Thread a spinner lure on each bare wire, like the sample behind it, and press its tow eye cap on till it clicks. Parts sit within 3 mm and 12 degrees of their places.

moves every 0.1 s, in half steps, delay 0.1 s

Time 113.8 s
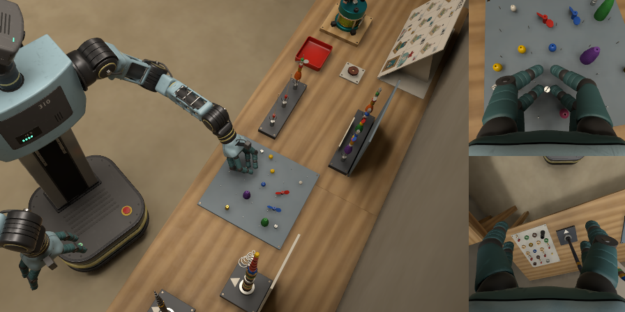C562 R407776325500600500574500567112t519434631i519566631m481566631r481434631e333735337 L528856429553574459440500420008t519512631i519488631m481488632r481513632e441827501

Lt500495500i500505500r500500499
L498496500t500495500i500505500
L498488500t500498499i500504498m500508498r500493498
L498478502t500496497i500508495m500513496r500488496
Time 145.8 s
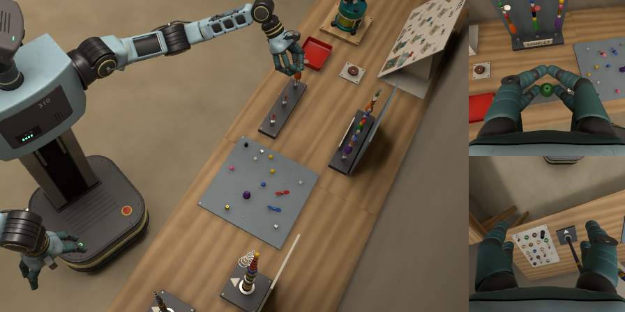C562 R407776325500600500574500567112t519434631i519566631m481566631r481434631e333735337 L563803495555571456438500422000t519507630i519494631m481483631r481518631e463794513

L496506499
L496506499
L496508501
hold
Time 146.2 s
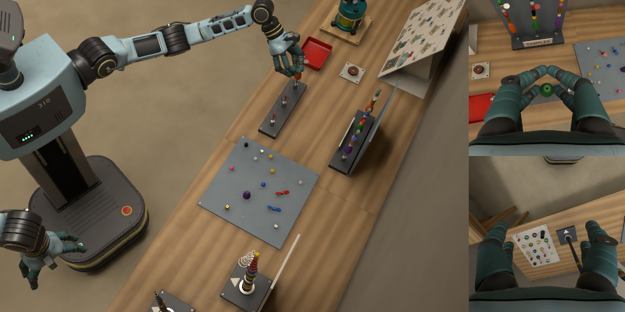C562 R407776325500600500574500567112t519434631i519566631m481566631r481434631e333735337 L563804494555571456437500422000t519507630i519494631m481483631r481518631e462795513

hold
L498498500
hold
hold
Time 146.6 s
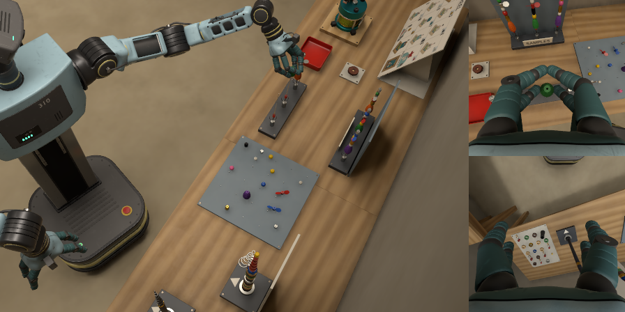C562 R407776325500600500574500567112t519434631i519566631m481566631r481434631e333735337 L563805495555571456437500422000t519507630i519494631m481483631r481518631e462795513

hold
L496508499
L496518501
L496536501
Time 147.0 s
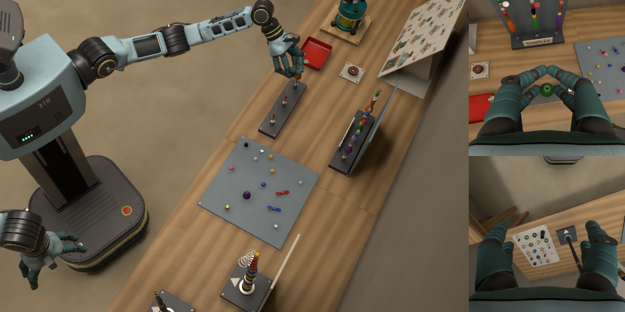C562 R407776325500600500574500567112t519434631i519566631m481566631r481434631e333735337 L563806494555571456438500422000t519507630i519494631m481483631r481518631e462795513

L498550502e490520500
L496568499e486528499
L496582499
L496588499
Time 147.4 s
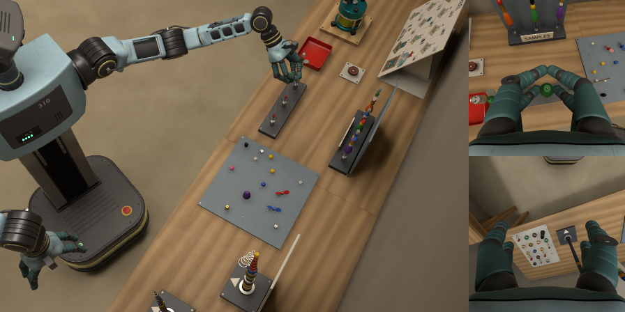C562 R407776325500600500574500567112t519434631i519566631m481566631r481434631e333735337 L563815494555571456437500422000t519507630i519494631m481483631r481518631e461799513

L496588501
L498578502
L498566502
L498546500
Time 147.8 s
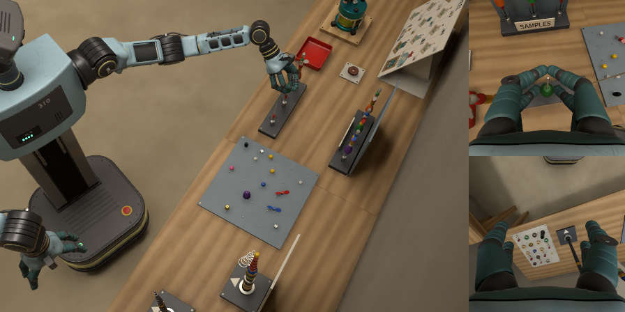C562 R407776325500600500574500567112t519434631i519566631m481566631r481434631e333735337 L563829495555571456437500422000t519507630i519494631m481483631r481518631e458805511

L496532499
hold
hold
hold
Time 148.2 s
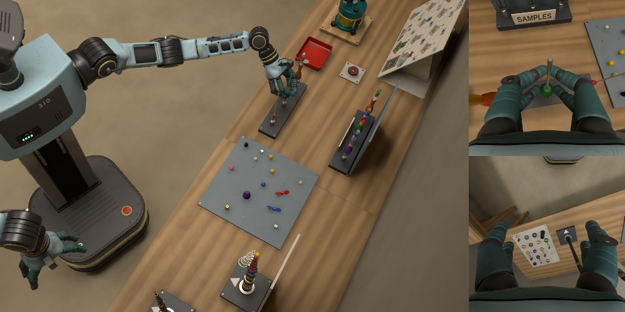C562 R407776325500600500574500567112t519434631i519566631m481566631r481434631e333735337 L563835494555571456437500422000t519507630i519494631m481483631r481518631e457807510

L496498499
hold
hold
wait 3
Lt500501500i500500499m500503499r500496499
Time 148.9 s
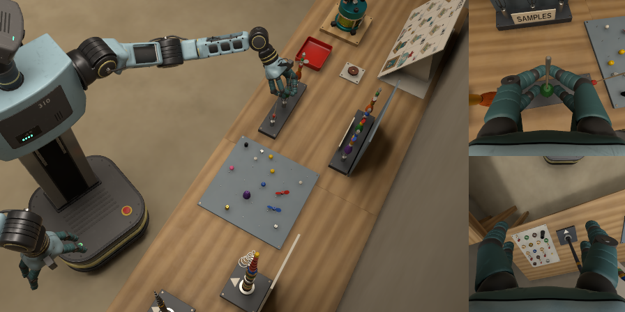C562 R407776325500600500574500567112t519434631i519566631m481566631r481434631e333735337 L563835494555571456437500422000t519507630i519494631m481483631r481518631e457807510

Lt500507500i500493500m500500499r500499499
Lt500512501i500487501m500497500r500502500
Lt500511501i500487501r500503500
hold
Lr500501500
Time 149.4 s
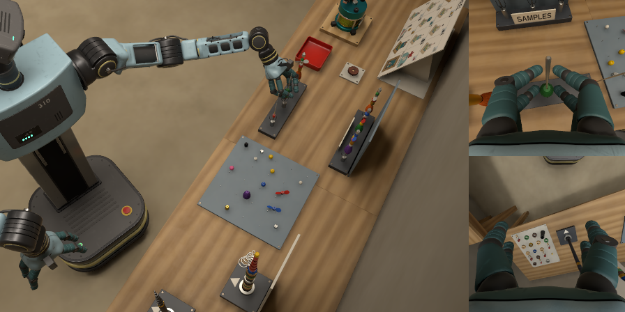C562 R407776325500600500574500567112t519434631i519566631m481566631r481434631e333735337 L563835494555571456437500422018t519518631i519484631m481480631r481520631e457807510

hold
hold
L498486502
L498472502
L498446500
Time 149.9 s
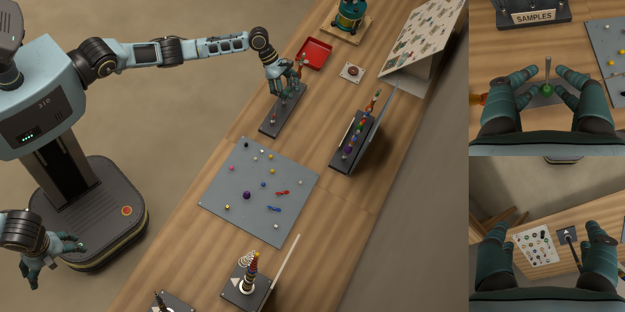C562 R407776325500600500574500567112t519434631i519566631m481566631r481434631e333735337 L563835494555571456437500422025t519520631i519480631m481480631r481521631e457807510

L498422500
L496396499
L496376499
L494368489
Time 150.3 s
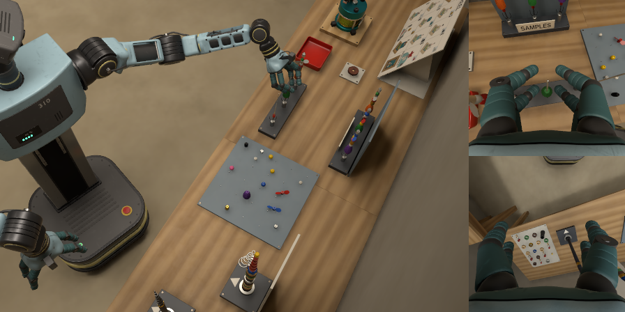C562 R407776325500600500574500567112t519434631i519566631m481566631r481434631e333735337 L563821495555571456438500422025t519520631i519480631m481480631r481521631e460802512

L493372474e520444512
L486404441498492498500
L479442405497478495500
L472480375497466495500
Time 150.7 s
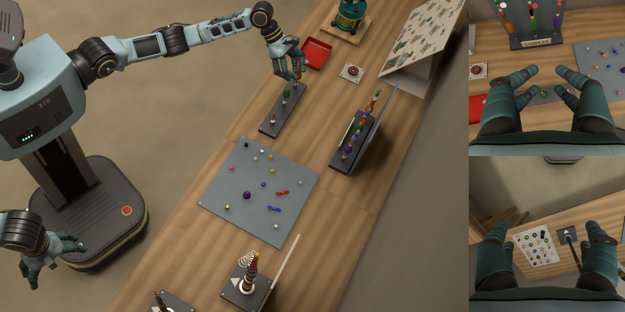C562 R407776325500600500574500567112t519434631i519566631m481566631r481434631e333735337 L562803491556571457438500421025t519520631i519480631m481480631r481521631e462796513

L470502362495460493500
L469520360495458493500
L470534362494458491500
L470548366496456491500
